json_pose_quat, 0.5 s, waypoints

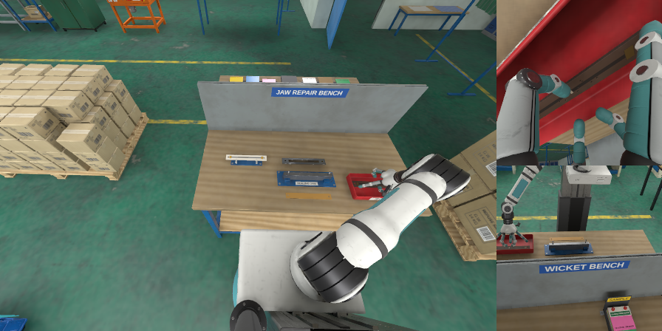R 531 -545 42, 38 -1 -93, 93 -4 38, 51, tips 0 -33 135, 109 -36 132, 20 27 134, -20 27 134, -112 -37 130. Base. Camera 14 184 944, 56 2 -83, 3 -100 0
{"arm": {"position": [0.531, -0.545, 0.042], "rotation": [0.136, 0.708, 0.680, 0.134], "gripper": 0.051, "thumb": [0.000, -0.033, 0.135], "index": [0.109, -0.036, 0.132], "middle": [0.020, 0.027, 0.134], "ring": [-0.020, 0.027, 0.134], "little": [-0.112, -0.037, 0.130]}, "base": [0.000, 0.000, 0.000]}

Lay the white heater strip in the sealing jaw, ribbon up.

{"arm": {"position": [0.539, -0.510, 0.114], "rotation": [0.134, 0.709, 0.680, 0.128], "index": [0.112, -0.037, 0.129], "middle": [0.019, 0.027, 0.134]}}
